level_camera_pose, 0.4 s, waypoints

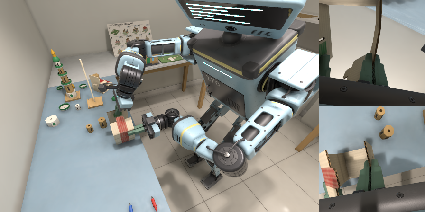R -191 474 514, -41 91 8, -39 -26 88, 2. L -129 527 440, -91 1 -41, 40 18 -90, 2. Base. Camera 626, 0 65 76, 100 0 0
R452618379459591508461474588002 L468632360409501459540518410002 B500500500

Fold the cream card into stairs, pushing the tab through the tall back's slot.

R452619379461592508462475589000 L468632361409499459541512409000
